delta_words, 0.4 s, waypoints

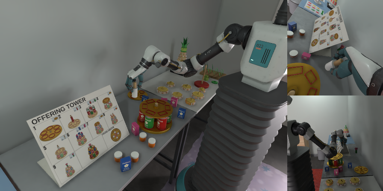R -19 498 923, 0 100 0, -91 0 -42, 24, tips 14 28 124, 25 67 125, 5 65 125, -10 43 56, -22 42 51. Base. Camera 721, 3 50 86, 100 -6 0

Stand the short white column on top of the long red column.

R right 109 down 3 near 6 cw 5 close 15t502520494i498489497m500492497r500500500l501499501 B500500500
